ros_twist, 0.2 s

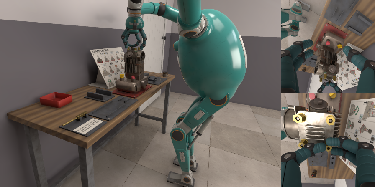R 465 85 976, 0 0 -100, 99 11 -1, 3, tips 0 -12 130, 12 4 129, -12 12 132. L 327 326 1003, 11 -24 -97, 91 42 0, 63, tips 0 41 145, 12 -39 147, -12 -39 147. Base. Camera -89 1158 1063, 38 -86 -33, -91 -42 4

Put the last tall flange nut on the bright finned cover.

right_twist: {linear: {x: 0.009, y: 0.000, z: 0.000}, angular: {x: -0.01, y: 0.00, z: -2.27}}
right_gripper: {position: 0.000}
right_thumb: {thumb_x: 0.000, thumb_y: 0.000, thumb_z: 0.000}
right_index: {index_x: 0.000, index_y: 0.000, index_z: 0.000}
right_middle: {middle_x: 0.000, middle_y: 0.000, middle_z: 0.000}
left_twist: {linear: {x: 0.000, y: 0.000, z: 0.000}, angular: {x: 0.00, y: 0.00, z: 0.00}}
left_gripper: {position: 0.063}
left_thumb: {thumb_x: 0.000, thumb_y: 0.000, thumb_z: 0.000}
left_index: {index_x: 0.000, index_y: 0.000, index_z: 0.000}
left_middle: {middle_x: 0.000, middle_y: 0.000, middle_z: 0.000}
cmd_vel: {linear: {x: 0.000, y: 0.000}, angular: {z: 0.00}}
